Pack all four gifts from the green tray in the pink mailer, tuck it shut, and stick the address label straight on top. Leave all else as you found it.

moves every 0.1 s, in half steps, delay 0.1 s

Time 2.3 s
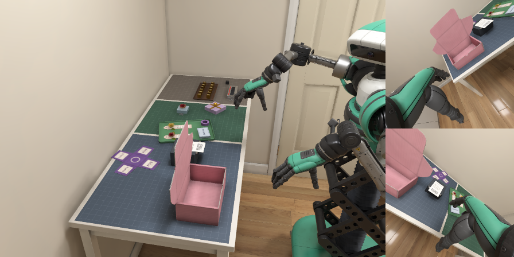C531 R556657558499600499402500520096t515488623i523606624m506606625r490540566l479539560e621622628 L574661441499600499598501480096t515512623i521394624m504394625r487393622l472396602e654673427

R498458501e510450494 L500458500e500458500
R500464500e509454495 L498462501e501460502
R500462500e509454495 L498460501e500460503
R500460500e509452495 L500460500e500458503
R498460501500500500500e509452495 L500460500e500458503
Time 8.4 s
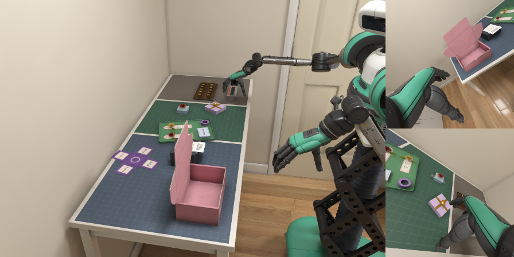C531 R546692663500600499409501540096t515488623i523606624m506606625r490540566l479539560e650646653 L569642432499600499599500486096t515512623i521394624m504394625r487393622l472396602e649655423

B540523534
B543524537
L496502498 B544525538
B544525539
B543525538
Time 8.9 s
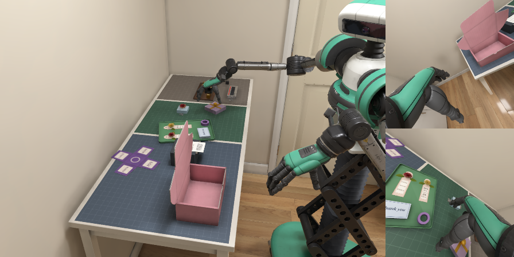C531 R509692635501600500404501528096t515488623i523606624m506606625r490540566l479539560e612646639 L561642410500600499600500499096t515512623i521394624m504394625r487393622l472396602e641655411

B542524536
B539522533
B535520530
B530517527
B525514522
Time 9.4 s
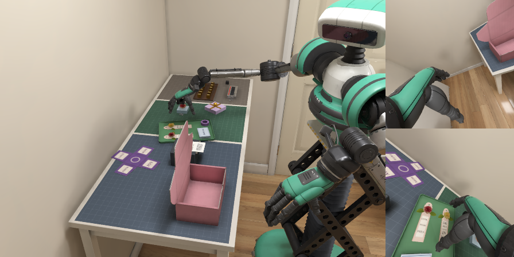C531 R477692605501600500401501517096t515488623i523606624m506606625r490540566l479539560e581646622 L555642387500600499599500511096t515512623i521394624m504394625r487393622l472396602e636655399

B519510517
B513507511
R503498503
hold
hold
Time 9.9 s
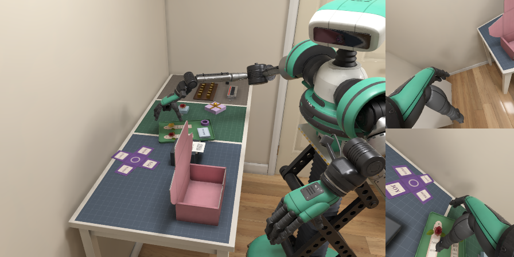C531 R466692594501600500401501512096t515488623i523606624m506606625r490540566l479539560e572646617 L554642379500600500599500515096t515512623i521394624m504394625r487393622l472396602e635655395

hold
hold
hold
hold
hold
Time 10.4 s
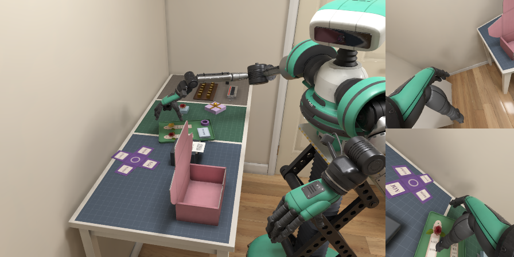C531 R467692594501600500401501512096t515488623i523606624m506606625r490540566l479539560e572646617 L555642380500600499599500515096t515512623i521394624m504394625r487393622l472396602e635655395

hold
R504538523500520500500t500502501i500495501m500498500
R505572540500536500500t500507501i500489501m500492500
R505564535500530500500t500511501i500486501m500488500
Rt500513501i501488500m500488500
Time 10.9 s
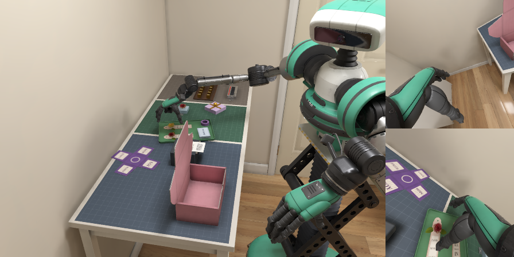C531 R467701599501600500404501528091t515493624i523597626m506601625r490540566l479539560e573649616 L555642380500600499599500515096t515512623i521394624m504394625r487393622l472396602e635655395

Rt500512500i501489500m500488500
Rt500512500i500489500m500488500
Rt500512500i500495500m500488500
R500500500t500505500i500495500m500495500
Rt500504500i500497500m500495500
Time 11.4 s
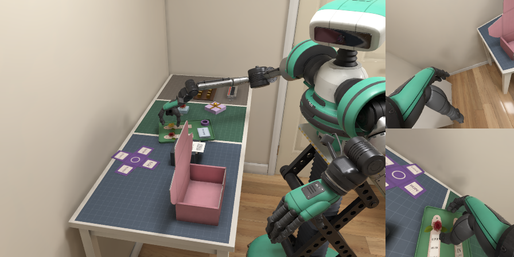C531 R467702600500600500405500530055t515511625i524582626m506582625r490540566l479539560e573649616 L555642380500600499599500515096t515512623i521394624m504394625r487393622l472396602e635655395

Rt500503500i500497500
Rt500504500i500498500r500500499
Rt501515498i499492499m500492498r500500497l500500498
R500500500500496500500t500502500i500498500m500498500r500500499l500499500
R500502500500490500500t500497500i500502500m500501500r500500501l500500501
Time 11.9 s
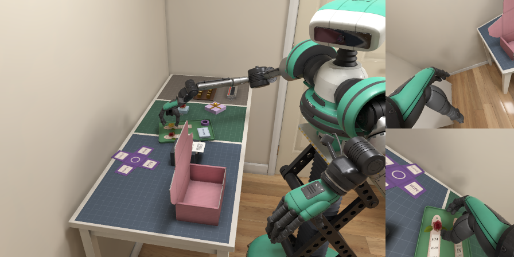C531 R467702600500600500404500530038t516521624i523575625m506575624r490540565l479539558e573649616 L555642380500600499599500515096t515512623i521394624m504394625r487393622l472396602e635655395

R502506499501482502500t499493501
R504510499501474502500
R504518499500472500500
R503528500500480500500
R500538500500488500500
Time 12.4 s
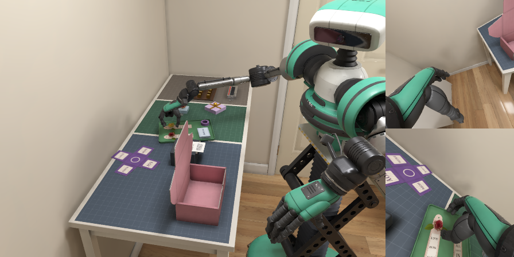C531 R468705600500600500401500511048t515515625i524578625m506578625r490540566l479539560e574649617 L555642380500600499599500515096t515512623i521394624m504394625r487393622l472396602e635655395

R502546499
R500546500
R500542500
R500532500
R502522499
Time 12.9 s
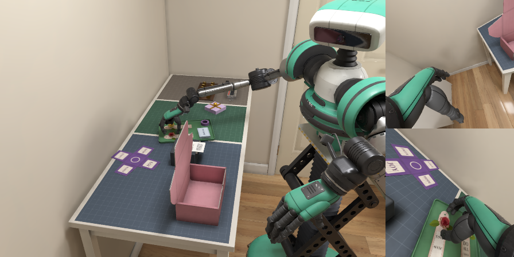C531 R468716600500600500400500508048t515515625i524578625m506578625r490540566l479539560e574652614 L555642380500600499599500515096t515512623i521394624m504394625r487393622l472396602e635655395

R501514502
R500506500
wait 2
R500502500
R500500500t500505500i500497500m500498500
Rt500507500i500495500m500495500
